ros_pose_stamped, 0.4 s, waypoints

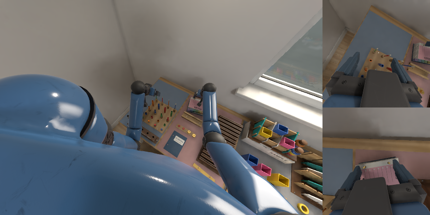R 698 -40 843, 38 3 -93, 9 -100 0, 94. L 510 300 943, 57 0 -82, 13 -99 9, 94. Base. Camera 92 29 1556, 47 22 -86, 43 -90 0
right_pose: {position: {x: 0.6976, y: -0.0402, z: 0.8432}, orientation: {x: -0.981, y: -0.043, z: -0.192, w: 0.008}}
right_gripper: {position: 0.0938}
left_pose: {position: {x: 0.5103, y: 0.2996, z: 0.9434}, orientation: {x: 0.952, y: 0.074, z: 0.296, w: 0.023}}
left_gripper: {position: 0.0940}
base: {forward: 0.0000, left: 0.0000, turn_left: 0.000}

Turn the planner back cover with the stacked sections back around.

right_pose: {position: {x: 0.7032, y: -0.0398, z: 0.8277}, orientation: {x: -0.980, y: -0.047, z: -0.192, w: 0.009}}
left_pose: {position: {x: 0.5102, y: 0.2996, z: 0.9431}, orientation: {x: 0.952, y: 0.074, z: 0.296, w: 0.023}}
